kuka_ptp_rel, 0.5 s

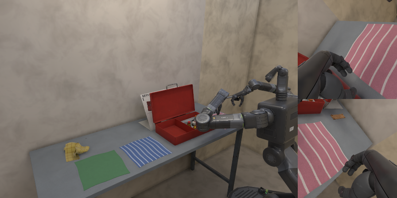R joints 97 56 -72 128 73 -79 47, 442 -156 123, 0 -1 -100, 91 42 0, 31, tips 14 24 125, 24 70 125, 6 71 125, -10 40 66, -21 39 59. L joints 81 47 -57 128 67 -88 46, 435 119 112, -1 -1 -100, -88 47 0, 32, tips 15 -23 124, 24 -70 125, 6 -71 125, -10 -41 66, -22 -39 60. Torso joints 207. Base. Camera -538 1387 782, 79 -50 -34, -54 -84 -1

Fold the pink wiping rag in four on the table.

R: PTP_REL {A1 -4.83, A2 -6.70, A3 -6.14, A4 -1.87, A5 -13.17, A6 -0.54, A7 12.19}
R: GRIP(31.7)
L: PTP_REL {A1 -3.34, A2 -6.84, A3 -6.68, A4 -3.74, A5 -13.51, A6 -2.92, A7 11.55}
L: GRIP(31.9)
